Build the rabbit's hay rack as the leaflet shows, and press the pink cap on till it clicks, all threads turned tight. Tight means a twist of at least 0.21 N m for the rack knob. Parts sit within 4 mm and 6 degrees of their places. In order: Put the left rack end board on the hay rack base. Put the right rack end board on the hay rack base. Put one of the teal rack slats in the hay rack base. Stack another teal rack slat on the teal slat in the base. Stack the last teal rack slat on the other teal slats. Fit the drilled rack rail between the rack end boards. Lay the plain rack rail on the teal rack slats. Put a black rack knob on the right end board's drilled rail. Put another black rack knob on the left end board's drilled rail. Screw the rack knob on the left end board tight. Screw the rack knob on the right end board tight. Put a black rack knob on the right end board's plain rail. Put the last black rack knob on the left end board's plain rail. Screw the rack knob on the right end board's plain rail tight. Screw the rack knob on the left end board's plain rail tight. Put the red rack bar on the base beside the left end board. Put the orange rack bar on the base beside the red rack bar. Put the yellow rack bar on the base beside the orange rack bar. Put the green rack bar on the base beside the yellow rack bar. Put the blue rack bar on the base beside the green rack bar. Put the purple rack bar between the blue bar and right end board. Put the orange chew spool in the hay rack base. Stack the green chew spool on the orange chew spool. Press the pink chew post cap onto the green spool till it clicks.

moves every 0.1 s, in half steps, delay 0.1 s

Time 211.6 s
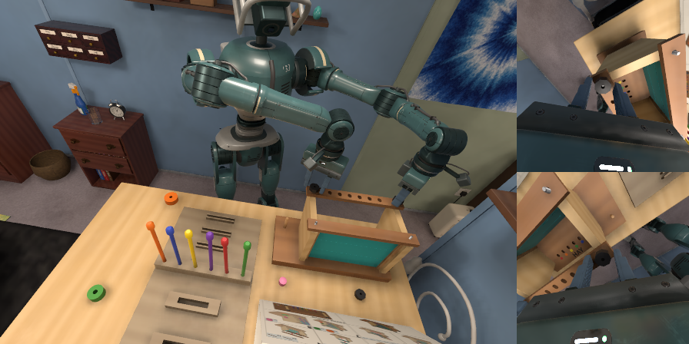C544 R554628369498600500414499552039e482559378 L618627362500600500427500431039e622587435

R494454501501500498500 L502464504498506496500
R485448496 L510466513496514489500
R466448491502500497500 L520474526491526483500
R443454486504500495500 L530486546489534476500
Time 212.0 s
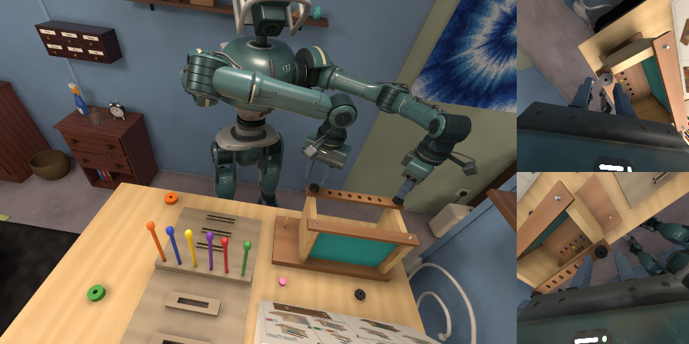C544 R552617369500600501414499552039e479555379 L620619364506600497422503438039e623584436

R419462480504500495500 L537492570488540473500
R406470477504500495500 L536498587491540475500
R403480475504500495500 L530504595495534481500
R400488472502498497500 L518508600498524486500
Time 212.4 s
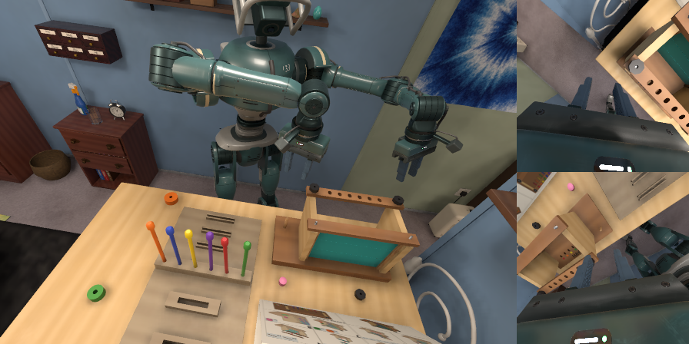C544 R536610365503600503414501552039e461551377 L627618377521597486410514459039e635584454

R399496474501500498500 L503510604503514492500
R399500474501500498500e409510515 L483512599509504502500
R399502474501500498500e413514521 L467510591514492508500
R400506472e416520523 L448502579516480515500e503492525
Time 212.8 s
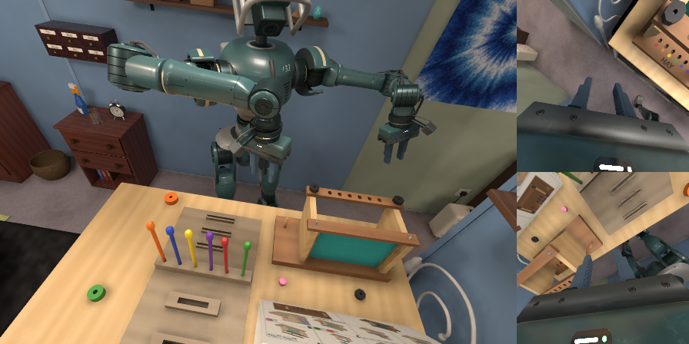C544 R514608359506600505414503551039e439553379 L627620399525595484407520470039e642586475

R398508471e422524525 L431496565520470523500e500490503
R397510473e425526528 L421486550523464529500e498490480
R399514474502500501500e431530530 L416478533522460530500e496484466
R400518472e437530532 L414468519519460530500e493478464
